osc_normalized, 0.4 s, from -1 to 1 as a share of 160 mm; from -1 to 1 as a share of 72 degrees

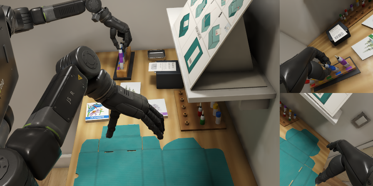R 407 -199 262, 0 0 -100, 100 0 0, 96, tips 15 -12 123, 21 106 124, 4 106 125, -13 107 122, -28 104 102. L 403 568 128, -1 0 -100, -100 8 1, 8, tips 15 -35 124, 24 -57 125, 6 -60 124, -10 -42 56, -22 -42 51. Base. Camera 384 -881 807, 5 84 -54, 99 -9 -5

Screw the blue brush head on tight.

[0.000, 0.000, 0.000, 0.000, 0.000, 0.000, -1.00, 0.000, 0.000, 0.000, 0.000, 0.000, 0.000, 0.000, 0.000, 0.000, 0.000, 0.000, 0.000, 0.000, 0.000, 0.000, 0.008, 0.011, -0.003, 0.003, 0.003, -0.497, 1.00, 0.000, 0.000, 0.000, 0.000, 0.000, 0.000, 0.000, 0.000, 0.000, 0.002, -0.011, -0.003, 0.000, 0.000, 0.000, 0.000, 0.000, 0.000]
